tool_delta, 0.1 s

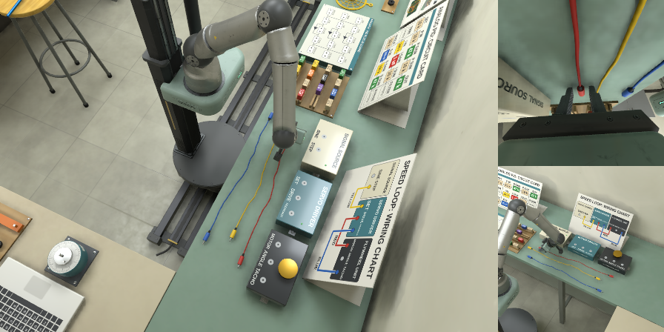R 168 1182 740, 24 77 59, -93 0 37, 30. Camera 1198, 0 90 45, 100 0 0

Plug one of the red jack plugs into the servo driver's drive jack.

R500500500500500500470
